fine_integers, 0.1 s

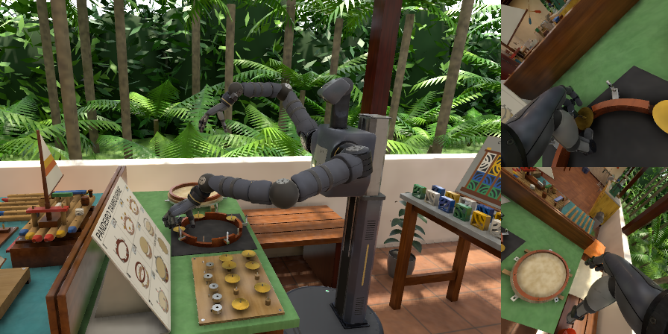R 549 -308 328, 0 0 -100, 100 0 0, 96, tips 15 -12 123, 21 106 124, 4 106 125, -13 107 122, -28 104 102. L 704 116 12, 3 0 -100, -100 8 -3, 32, tips 16 -14 108, 16 -79 109, 6 -43 73, -10 -40 64, -21 -38 57. Base. Camera 652 1300 581, -17 -95 -26, -99 17 4
54935,-30770,32795,-22206,-22217,5,9600,1493,-1203,12306,2112,10564,12424,394,10632,12533,-1255,10668,12163,-2815,10435,10223,70416,11560,1182,-21193,22940,-329,3222,1610,-1415,10822,1569,-7928,10950,641,-4346,7338,-993,-3987,6421,-2108,-3833,5733,0,0,0

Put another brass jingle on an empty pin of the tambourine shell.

54932,-30771,32796,-22207,-22218,3,9600,1492,-1200,12307,2113,10562,12425,393,10631,12533,-1256,10666,12164,-2816,10434,10224,70432,11553,2664,-21193,22939,-331,3188,1605,-1408,10827,1563,-7944,10953,642,-4359,7379,-993,-3987,6621,-2069,-3816,5747,-1,0,-2
